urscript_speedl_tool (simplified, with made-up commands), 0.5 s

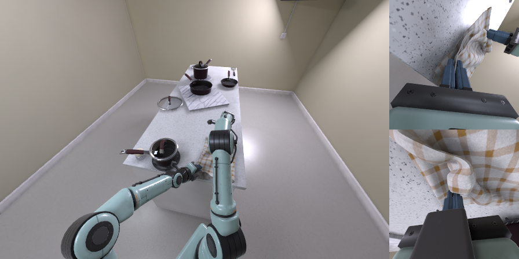R 150 685 599, -17 98 6, -29 0 -96, 2. L 24 683 388, 53 61 59, 51 -79 35, 7. Camera 1623, 0 69 72, 100 0 0

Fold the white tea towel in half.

right: speedl(in_tool([0.000, 0.000, 0.001, 0.00, 0.00, 0.00]), a=5)
right: rq_move(255)
left: speedl(in_tool([0.000, -0.004, 0.004, 0.08, -0.01, 0.00]), a=5)
left: rq_move(240)
